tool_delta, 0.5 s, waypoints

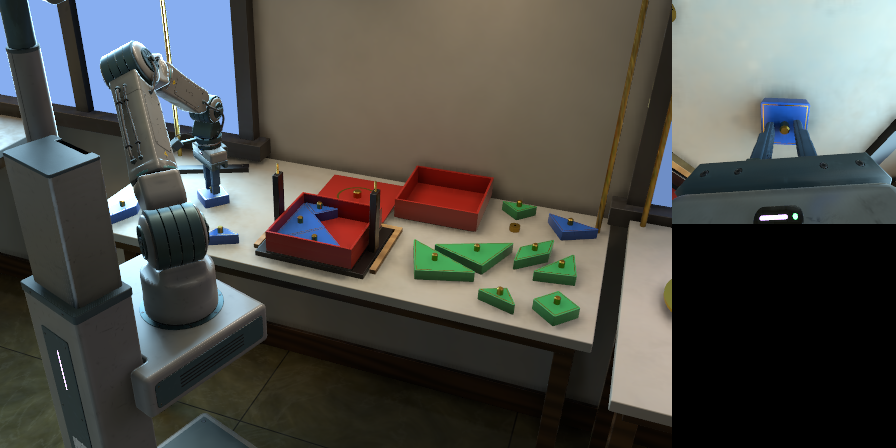R -328 898 1746, 0 100 0, -57 0 82, 27. Base. Camera 939, 0 50 87, 100 0 0

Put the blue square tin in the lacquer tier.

R500500482500500500473 B500500500
